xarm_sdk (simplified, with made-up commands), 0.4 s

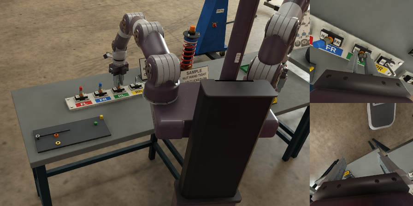R 269 -366 229, 0 0 -100, 0 100 0, 94. L 542 322 68, 0 0 -100, 59 -80 0, 24. Base. Camera -859 378 1013, 78 -15 -60, -12 -99 9
right.set_servo_cartesian([269.5, -365.8, 228.7, 180.0, -0.1, -180.0])
right.set_gripper_position(850)
left.set_servo_cartesian([542.4, 322.1, 68.0, -179.9, 0.1, 36.4])
left.set_gripper_position(213)
base.move(0.0, 0.0, 0.0)

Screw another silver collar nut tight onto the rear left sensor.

right.set_servo_cartesian([269.6, -365.7, 228.7, 180.0, -0.1, -180.0])
left.set_servo_cartesian([542.5, 322.0, 67.9, -179.9, 0.0, 89.3])
base.move(0.1, 0.2, 0.0)
